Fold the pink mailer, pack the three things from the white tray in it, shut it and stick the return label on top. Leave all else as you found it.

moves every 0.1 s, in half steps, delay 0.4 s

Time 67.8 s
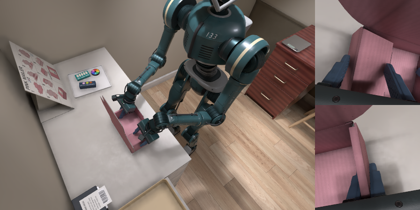C554 R452737397460587472444501583009e507701480 L482727358453588496446475580059e578699379

L506526489496500506500
L506520489497502508490
L504514490495500509492
L507508486494500507489
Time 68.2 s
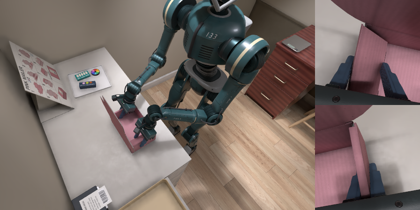C554 R452737397460587472444501583009e507701480 L482732357465590475444501583044e574698379

L509508484497500503500
L510508481498498501479
hold
L503502492499500498500
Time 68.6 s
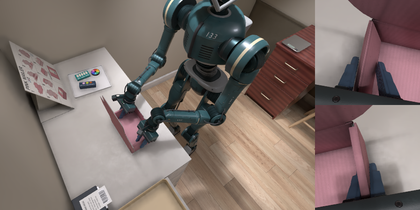C554 R452737397460587472444501583009e507701480 L483735356459587473444500583033e579699379

hold
hold
L500500496499500498496
hold
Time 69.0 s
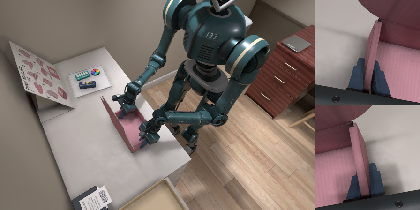C554 R452737397460587472444501583009e507701480 L485736354458586472444500583013e581700379

hold
L499516496
L499532496
L499548496
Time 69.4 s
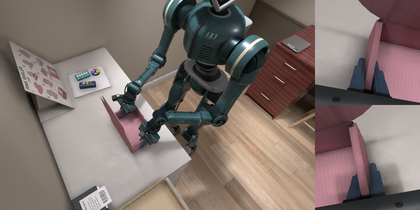C554 R452737397460587472444501583009e507701480 L485737353458586472444500583011e581699379

L499556496
L499552498
hold
hold
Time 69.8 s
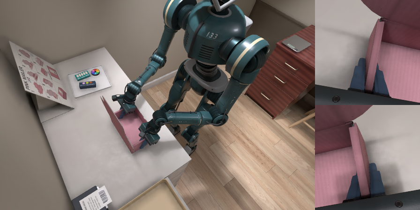C554 R452737397460587472444501583009e507700480 L485738353458586471444500583010e581699379

L499542498
L502524499
L502506499
L502502499
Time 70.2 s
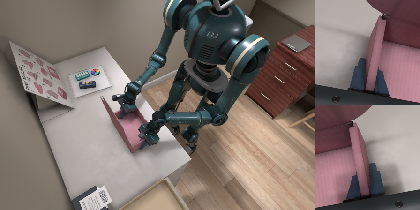C554 R452737397460587472444501583009e507700479 L484739353458586471444501583010e580699379

L500502500
hold
hold
R498506501500502504517 L500500500499500503517
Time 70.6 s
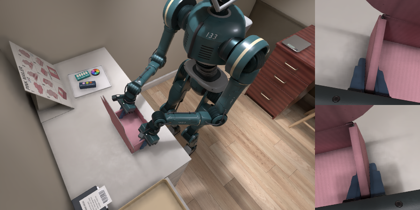C554 R452737397460587472444501583009e507701480 L485739353460587472444500583010e580700379

R497494499 L500492500
R502462499501502502500 L503462503
R504428500502500499500 L506428504500500500500
R505414507501502497500 L510414503501502497500
R504422516502504495500 L519422499500504496500
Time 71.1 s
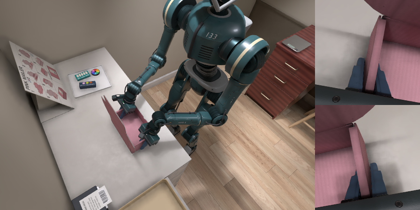C554 R452737397460587472444500583017e507701480 L485739353459587473444500583018e581700379

R500444537504506490500 L542444487497512493500
R494466561507510484500 L568466475492522490500
R483484576508514482500 L585480470487528490500
R470494581506516483534 L591484468487530490500
